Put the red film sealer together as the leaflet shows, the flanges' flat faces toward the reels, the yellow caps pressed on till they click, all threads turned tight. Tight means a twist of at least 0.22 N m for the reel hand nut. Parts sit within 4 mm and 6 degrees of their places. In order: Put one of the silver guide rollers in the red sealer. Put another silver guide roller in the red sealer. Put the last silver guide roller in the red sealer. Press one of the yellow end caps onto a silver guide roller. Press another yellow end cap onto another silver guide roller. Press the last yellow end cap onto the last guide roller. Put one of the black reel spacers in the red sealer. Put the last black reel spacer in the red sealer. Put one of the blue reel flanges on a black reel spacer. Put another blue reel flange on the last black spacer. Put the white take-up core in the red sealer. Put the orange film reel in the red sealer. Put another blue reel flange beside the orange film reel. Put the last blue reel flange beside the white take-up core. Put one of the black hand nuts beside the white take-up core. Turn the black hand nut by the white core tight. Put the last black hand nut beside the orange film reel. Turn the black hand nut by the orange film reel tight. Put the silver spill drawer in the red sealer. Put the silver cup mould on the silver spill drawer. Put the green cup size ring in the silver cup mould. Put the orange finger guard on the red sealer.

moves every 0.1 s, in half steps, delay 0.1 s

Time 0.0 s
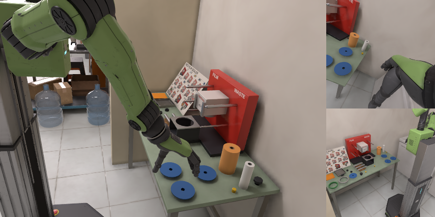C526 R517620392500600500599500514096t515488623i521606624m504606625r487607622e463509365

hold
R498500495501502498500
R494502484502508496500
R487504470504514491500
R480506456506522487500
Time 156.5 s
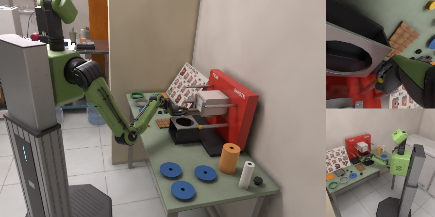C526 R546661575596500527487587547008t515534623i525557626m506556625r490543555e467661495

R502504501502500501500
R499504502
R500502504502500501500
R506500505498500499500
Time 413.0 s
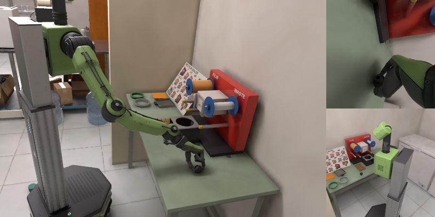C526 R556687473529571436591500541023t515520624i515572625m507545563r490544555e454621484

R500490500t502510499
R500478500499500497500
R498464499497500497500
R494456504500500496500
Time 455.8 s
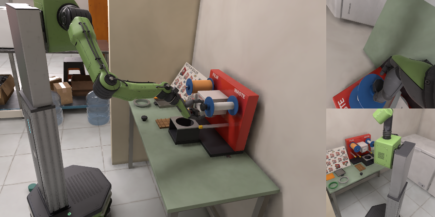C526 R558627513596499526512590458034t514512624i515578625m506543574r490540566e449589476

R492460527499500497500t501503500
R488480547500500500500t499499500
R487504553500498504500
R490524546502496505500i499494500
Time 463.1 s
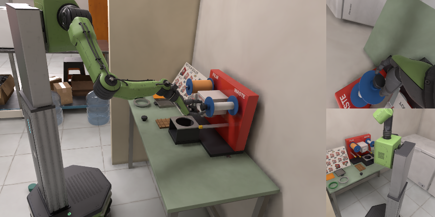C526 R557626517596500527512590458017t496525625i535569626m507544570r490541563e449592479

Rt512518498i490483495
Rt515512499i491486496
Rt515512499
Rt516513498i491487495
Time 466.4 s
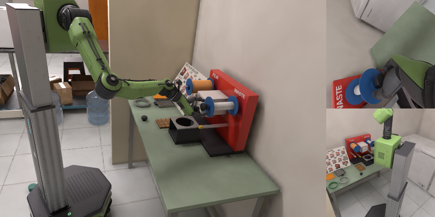C526 R560626518592511538517576437032t515515624i515579626m507544574r490540566e450592480

Rt500505500i500495500
Rt500504500i500495500
Rt500504500i500494500
Rt500504500i500494500
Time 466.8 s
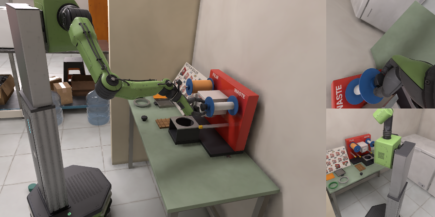C526 R560626518592511538517576437023t515520625i515572626m507544574r490540566e450592480

Rt500500499i500499500
Rt500511498i501489498m500500499r500500499
Rt502524494i503477493m500500497r500500497
Rt503534489i505467487
R498500499503502499500m500500497r500500497
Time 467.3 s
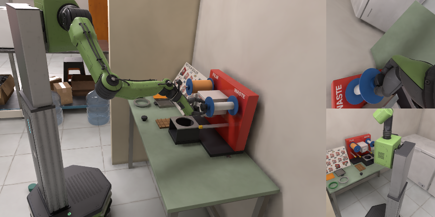C526 R560626518592511538517576437018t515523624i515569625m507544571r490540564e450592481

R496500498512506499500t503533488i505468487m500500497r500500497
R496500500521510498500i505469488m500500497r500500497
R496502500525514498500m500500497r500500497
R496502500527516499500
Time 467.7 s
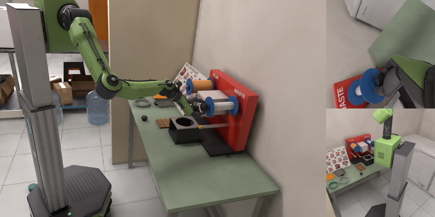C526 R560626518594505533515583447017t512525624i517568625m507544568r490540560e450593481

R494502499529516500500t508532489m500500497r500501497
R493504501529516500500
R493504501527516499500t512532489m500500497
R493502501526518501500t513532489m500501498r500501499
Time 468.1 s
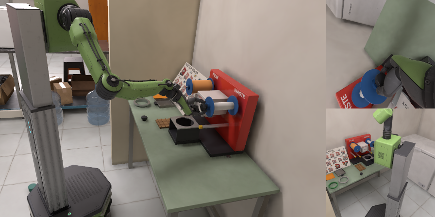C526 R560626518597498523511592462016t508525623i518568625m507544564r490541557e450593482

R493504501528520502500
R492504503528522502500t516532489r500501499
R490502502525522503500
R489502504523522502500
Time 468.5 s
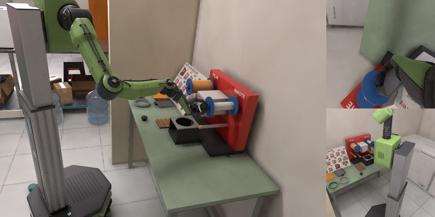C526 R561626517600496507506597478015t510526623i518567625m507545563r490542556e451595485

R489502504523522504500
R489502504519518502500t515531488r500501500
R488502503513510501500
hold
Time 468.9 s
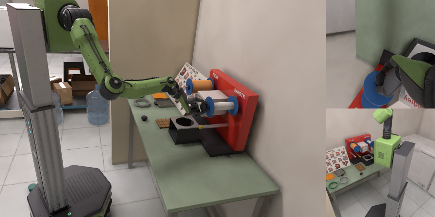C526 R561626518600496496503599489013t512527623i517567625m507545563r490543556e452596488

hold
R495496498500500500500t514529489
hold
hold
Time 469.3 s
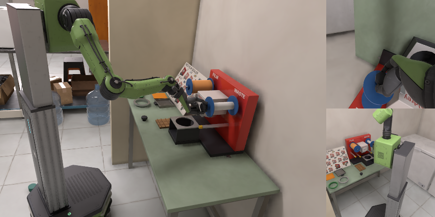C526 R562626518600496496503599489013t515528623i517567625m507545563r490543556e452596488

hold
Rt510526490i503472489
Rt506513496i501486496
Rt500501500i502500501
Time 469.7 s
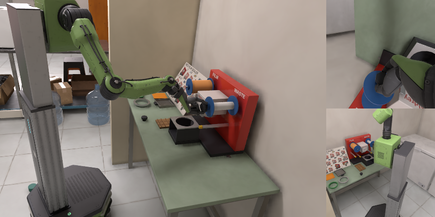C526 R562626518600497495503599489013t515528623i515568624m507545563r490543556e452596488

Rt500499500i501501501
Rt500497500i501501500
Rt501497500i501501500
Rt501490501i501506500m500499503r500499503
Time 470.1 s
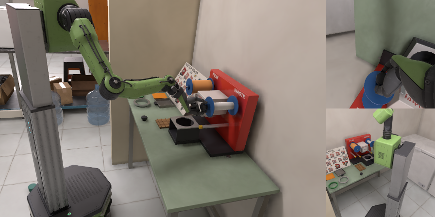C526 R561625517600496495503599490019t515524623i516573625m507545563r490543556e452596488

R498500504t500489501i500510500m500500506r500499505
Ri499509500m500500506r500499505
Ri499503500m500500506r500499505
Ri499499500m499499505r500499504
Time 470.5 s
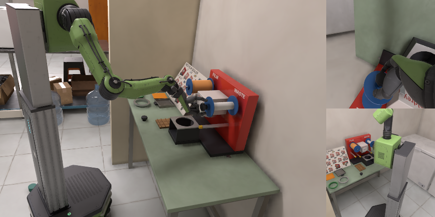C526 R561625517600496495503599490034t515514624i516582626m507544570r490542562e452596488

R497502501496494500500r500499504
R492504499486484498500
R492504494478478499500m500500501r500499501
R496502494474476499500
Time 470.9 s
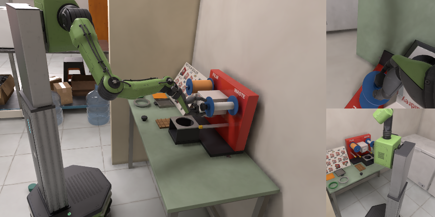C526 R560626517600496505505598481034t515513624i515581626m506544574r490541566e450595485

R501500498472476498500
R501500498472478498500
R501498498471480500500
R501498498471482500500
